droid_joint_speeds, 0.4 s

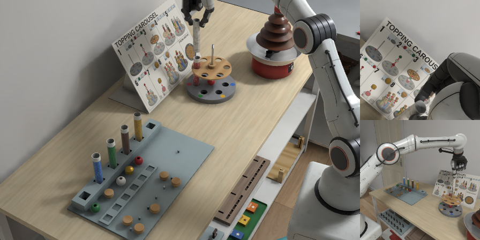R joints 40 39 48 5 75 -67, 707 -410 298, 2 -2 -100, 100 1 2, 8, tips 18 46 176, 22 88 178, 9 64 89, -15 61 79, -31 60 72. Torso joints 420. Base. Camera 115 1178 1290, 29 -70 -66, -92 -39 0

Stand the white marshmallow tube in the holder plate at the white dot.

[0.12, 0.19, -0.12, 0.00, 0.00, 0.01, 1.00, 0.000, 0.000, 0.000, 0.000, 0.000, 0.000, 0.000, 0.000, 0.000, 0.000, 0.000, 0.000, 0.000, 0.000, 0.000, 0.000, 0.000, 0.000, 0.000]
